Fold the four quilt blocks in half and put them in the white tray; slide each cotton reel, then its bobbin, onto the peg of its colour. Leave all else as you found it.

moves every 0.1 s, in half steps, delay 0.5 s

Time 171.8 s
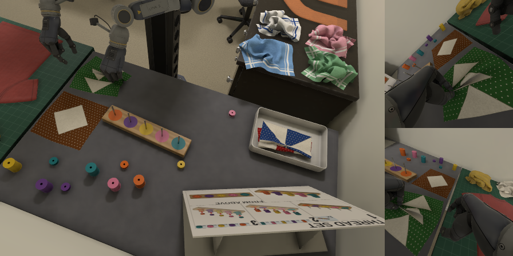C560 R400670418532594489467500406028t515517624i515576625m506544574r490540566l479539559e448624500 L441683404499600500534501594000t515462624i516448626m506456565r490459558l479460552e520632466

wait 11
Lt504473488i506529485m500500501r500500501l500500501
Lt501496498i501505497m500501505r500500503l501502502
Lt500522501i498472502m500502508r500502507l501503504
Lt500532500i498466500m500500506r500503508l501502508
Lt500533500i498463499m500499504r500502506
Li500468496m500500502r500501503l500500504
Lt500506499i501478495m500501504r500500502
Li501495499
Li500506502m500500502
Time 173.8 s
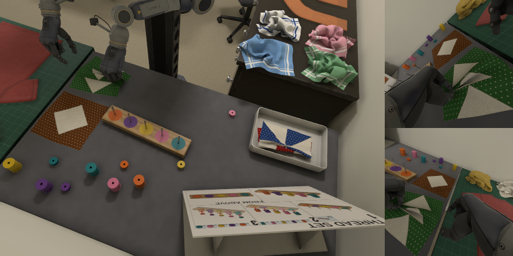C560 R400670418532594489467500406028t515517624i515576625m506544574r490540566l479539559e448624500 L441683404499600499534501594006t515470625i516441626m506457569r490458561l479461554e520632466

Li499509503
Li499506502
hold
hold
Lt500502501i500502500
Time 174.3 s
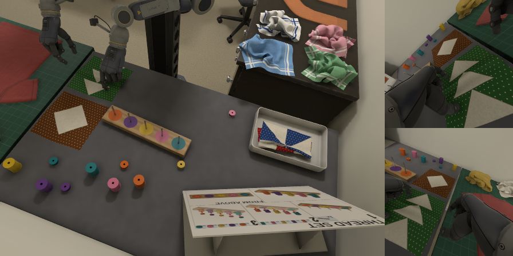C560 R400670418532594489467500406028t515517624i515576625m506544574r490540566l479539559e448624500 L441683404500600500534500594050t515494624i516403622m506457574r490460566l479461559e520632466

hold
hold
hold
Li500501500
Lt500497500i500506500m500500499r500500499
Lt500492500i501511500m500500497r500500497l501500497
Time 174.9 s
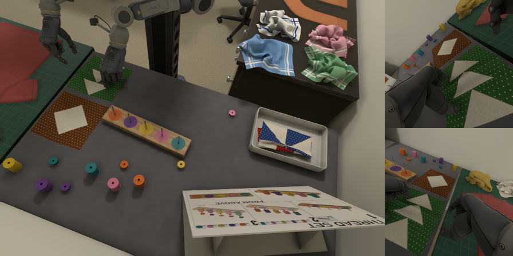C560 R400670418532594489467500406028t515517624i515576625m506544574r490540566l479539559e448624500 L441683404500600500534500594045t515494624i515412625m506457574r490460566l479461559e520632466

Lt500488499i501513499
Lt500491499i500508499m500500497r500500497
Lm500500497r500500497l500500498
Lt501494499i500501500m500500497l500500498
Lt500495500m500500497r500499498l500499498
hold
Lm500500501r500499500l500499501
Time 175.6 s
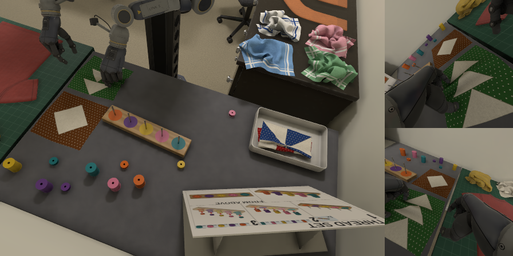C560 R400670418532594489467500406028t515517624i515576625m506544574r490540566l479539559e448624500 L441683404500600500534500594034t515489625i516424625m506456572r490460563l479461557e520632466

Lr500500502l500500502
Lt500498500i500499501m500500503
Lr500500502l500501502
Lm500500502r500500502
Lt500498500i499500500m500500502
Ll501500501
L501502501496498501500i500499500r500500501
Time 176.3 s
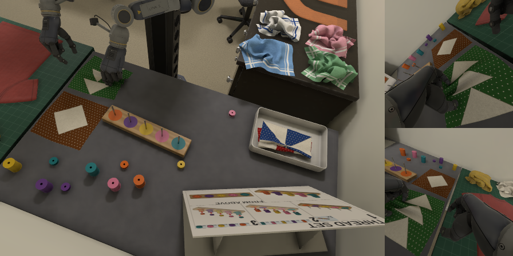C560 R400670418532594489467500406028t515517624i515576625m506544574r490540566l479539559e448624500 L441683404500600500534500594030t515485624i516426625m506456569r490459562l479460556e520632466

L503500503489498503500i500498500m500500501r500500501l500500501
L503498506483500506500i500498500m500500502r500500502l500500502
L501496507480500506500i500498500
L504498510480500506500t500497500
L504498513482500507500t500497500
L504498516486500506500t500497500
L506500517492502503500
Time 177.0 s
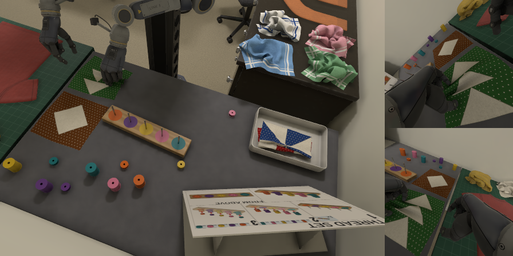C560 R400670418532594489467500406028t515517624i515576625m506544574r490540566l479539559e448624500 L441683404499600496533504594029t515485624i515426625m506457572r490459564l479461558e521632467

L506500517493502501500
L506500517t500502500
L504500516t500504501
L503500511t500505501
L503500508t500505501
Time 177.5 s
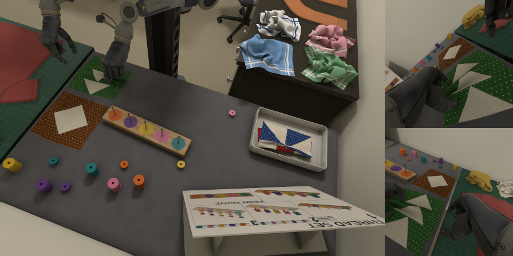C560 R400670418532594489467500406028t515517624i515576625m506544574r490540566l479539559e448624500 L442682406493598481532520593026t515480624i515424625m506457574r490459566l479461560e526630473

Lt500505500
Lt500505500
L501502501t500506500
hold
L501498499503498500500
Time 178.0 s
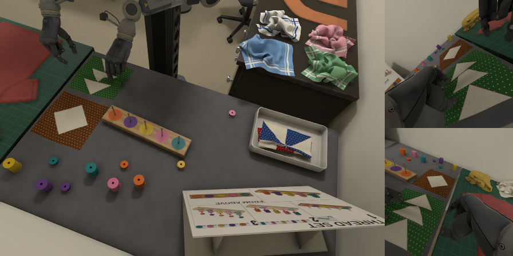C560 R400670418532594489467500406028t515517624i515576625m506544574r490540566l479539559e448624500 L443681409492597478533523592025t515480624i515424625m506457574r490459566l479461560e528629475

L500494497507498499500t500506501
L497492492510500496500
L494492483516500493500t500499500
L493496479518500493500t500496499
L494502480520500494500
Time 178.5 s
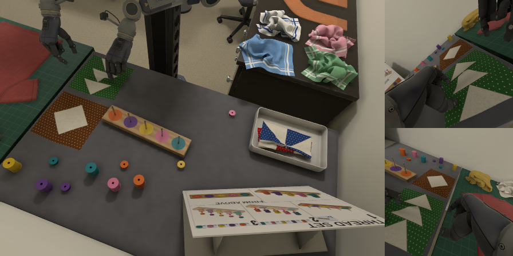C560 R400670418532594489467500406028t515517624i515576625m506544574r490540566l479539559e448624500 L443681410493598479532522592028t515483624i515424625m506457574r490459566l479461560e528629475

L496506484516500496500t500498500
L497508492511500497500
L499510499507500499500
L500508500
L501506501
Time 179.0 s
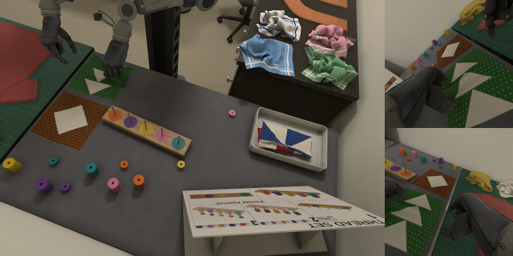C560 R400670418532594489467500406028t515517624i515576625m506544574r490540566l479539559e448624500 L442681406498600492533508594029t515484624i515424625m506457574r490459566l479461560e524631471

L501504501
hold
hold
Lt500495500i500505500
hold
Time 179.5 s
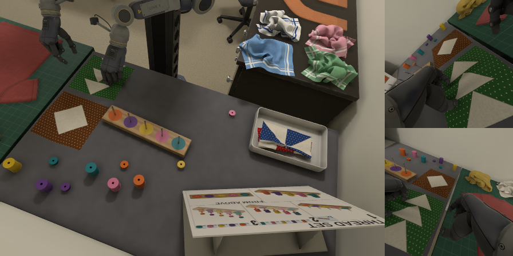C560 R400670418532594489467500406028t515517624i515576625m506544574r490540566l479539559e448624500 L441683405499600500533501594028t515483624i515424625m506457574r490459566l479461560e521632467

hold
Lt500494500i500505500
hold
Lt500494500i500505500
Lt500493499i500505500
Lt500497499i500505500
L501504499499500499500i500505500
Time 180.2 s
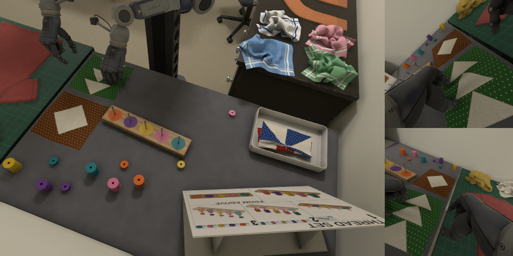C560 R400670418532594489467500406028t515517624i515576625m506544574r490540566l479539559e448624500 L441683405499600500533500594025t515482625i515428625m506457574r490459566l479461560e521632467

Li500505500
Li500505500
L503504506i500506500
Li501506499
Li501508499
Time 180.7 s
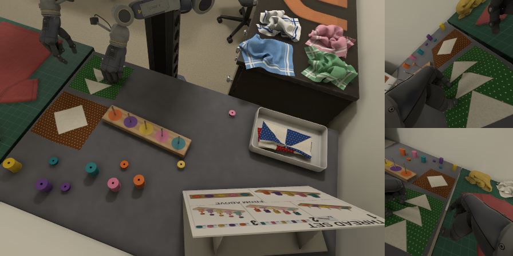C560 R400670418532594489467500406028t515517624i515576625m506544574r490540566l479539559e448624500 L441683405499600500533500594019t515479625i515434626m506457574r490459566l479461560e521632467

Li501508499
hold
Li501508499
Li501507499
Li501508498
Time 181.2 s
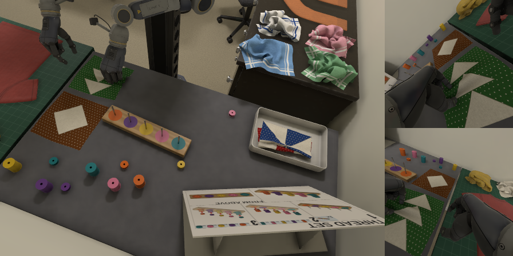C560 R400670418532594489467500406028t515517624i515576625m506544574r490540566l479539559e448624500 L441683404500600499533501594016t515479624i515439626m506457574r490459566l479461560e520632466

Lt500498500i501505499
Lt501486497i503515494m500500499r500500499l500500499
Lt502474493i505524488m500500497r500500497l500500497
Lt503468489i506529483
Li505524485m500500497r500500497l501500497
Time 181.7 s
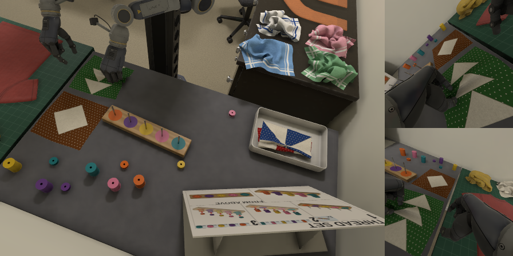C560 R400670418532594489467500406028t515517624i515576625m506544574r490540566l479539559e448624500 L441683404500600499533501594013t515479624i516445626m506457574r490459566l479461560e520632466

Lt503472490m500500497r500500497l501499498
Lt503469488i506526483m500500497l501499498
Lt503469488m500500497r499500497l500500498
Lt503469488m500500497l500500498
Lm500500497r500500497l500500498
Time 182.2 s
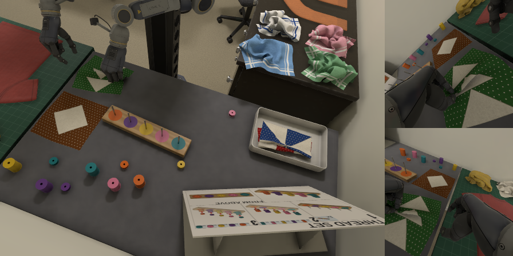C560 R400670418532594489467500406028t515517624i515576625m506544574r490540566l479539559e448624500 L441683405500600500533500594000t516471623i518457623m506457572r490459564l479461557e520632466

Lt503469487m500500497r500499497l500499498
Lm500500497l500499498
Lm500499498
Lr500499499l500499499
Lm500499499
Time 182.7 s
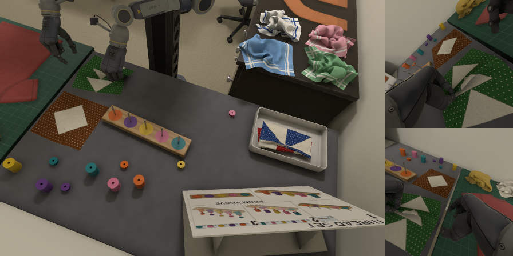C560 R400670418532594489467500406028t515517624i515576625m506544574r490540566l479539559e448624500 L441683405500600500533500594000t515469623i518456623m506456567r490460559l479460554e520632466

Lr500499499
Lr500499499
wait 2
R506502500 L503498500501500504500i506528482
R510504499 L503494500504500510500
R516508498 L504490499504500516500
R520510500500500503500 L503488497506500520500t503469487
R523510497501500504500 L501490499507500521500
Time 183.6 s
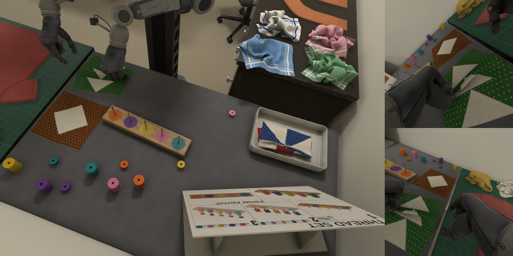C560 R400670418532594489467500406028t515517624i515576625m506544574r490540566l479539559e448624500 L441683405500600500533500594000t515469623i518455623m506455563r490457556l478458551e520632466

R524510496 L501490499507500521500
R523510494500500503500 L503492500507500521500
R524510496501500504500 L503492500506500520500
R527510496501500504500 L504494499506500520500
R527510496501500504500 L503496500507500521500
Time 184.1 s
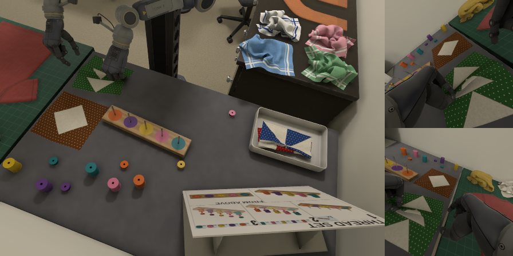C560 R404672417531594489467500406028t515517624i515576625m506544574r490540566l479539559e451623501 L441681404488599505533500594000t515469623i518455623m506455563r490457556l478458551e523631471

R528510494501500504500e520486500 L503498500507500521500
R527508493500500506500e521486498 L503498500506500520500
R521506496500500506500 L503498500504500516500
R516504498 L501500501504500510500
R508502500 L500500503503500506500
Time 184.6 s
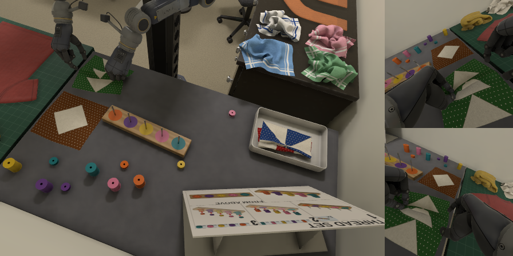C560 R410675415529595490467500406028t515517624i515576625m506544574r490540566l479539559e454621502 L441680404471595510533500594000t515469623i518455623m506455563r490457556l478458551e524630475

hold
hold
hold
hold
R501508504
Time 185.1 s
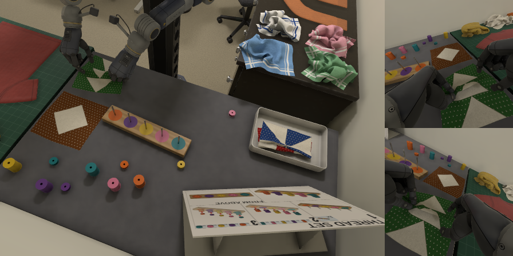C560 R416677414525596491467500406028t515517624i515576625m506544574r490540566l479539559e458618502 L441679404457589515533500594000t515469623i518455623m506455563r490457556l478458551e525629478

R500518506
R500522506
R500520503
R501518501
R501512501
R501506501
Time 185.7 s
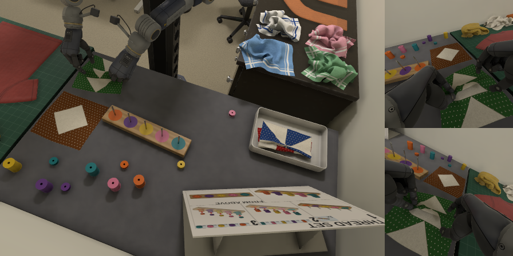C560 R416678414525596491467500406028t515517624i515576625m506544574r490540566l479539559e458618503 L441679404456588516533500594000t515469623i518455623m506455563r490457556l478458551e525629478

hold
hold
Rt500505500i500495500
hold
hold
